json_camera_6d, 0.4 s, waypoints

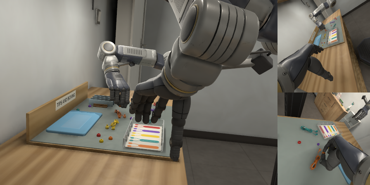R -68 60 1005, -5 98 17, 51 18 -84, 0, tips 17 34 106, 19 55 108, 6 44 71, -10 41 63, -22 39 57. L 42 75 481, -13 91 39, 28 41 -87, 96, tips 15 12 123, 21 -106 124, 4 -106 125, -13 -107 122, -28 -104 102. Base. Camera 313, 8 -98 -21
{"right": {"position": [-0.068, 0.060, 1.005], "rotation": [0.858, -0.042, 0.512, 0.510, 0.176, -0.842], "gripper": 0.000, "thumb": [0.017, 0.034, 0.106], "index": [0.019, 0.055, 0.108], "middle": [0.006, 0.044, 0.071], "ring": [-0.010, 0.041, 0.063], "little": [-0.022, 0.039, 0.057]}, "left": {"position": [0.042, 0.075, 0.481], "rotation": [0.951, 0.009, 0.310, 0.280, 0.410, -0.868], "gripper": 0.096, "thumb": [0.015, 0.012, 0.123], "index": [0.021, -0.106, 0.124], "middle": [0.004, -0.106, 0.125], "ring": [-0.013, -0.107, 0.122], "little": [-0.028, -0.104, 0.102]}, "base": [0.000, 0.000, 0.000]}

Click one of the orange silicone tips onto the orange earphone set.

{"right": {"position": [-0.075, 0.073, 0.979], "rotation": [0.802, -0.062, 0.594, 0.595, 0.175, -0.785], "gripper": 0.000, "thumb": [0.017, 0.035, 0.106], "index": [0.019, 0.054, 0.107], "middle": [0.006, 0.043, 0.071], "ring": [-0.010, 0.041, 0.062], "little": [-0.021, 0.039, 0.057]}, "left": {"position": [0.042, 0.074, 0.481], "rotation": [0.950, 0.009, 0.311, 0.280, 0.410, -0.868], "gripper": 0.096, "thumb": [0.015, 0.012, 0.123], "index": [0.021, -0.106, 0.124], "middle": [0.004, -0.106, 0.125], "ring": [-0.013, -0.107, 0.122], "little": [-0.028, -0.104, 0.102]}, "base": [0.000, 0.000, 0.000]}
